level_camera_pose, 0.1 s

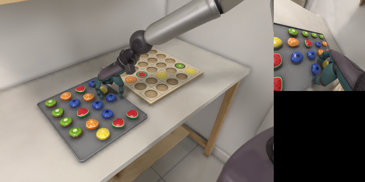R -100 472 573, 0 100 0, -100 0 6, 56, tips 15 11 124, 24 82 126, 6 82 125, -10 40 66, -21 39 60. Camera 1256, 0 62 78, 100 0 0
R475618393500600500400500506056t500500500i500500500m500500500r500500500l500500500

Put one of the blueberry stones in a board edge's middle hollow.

R475622393499600500400499506056l500500499
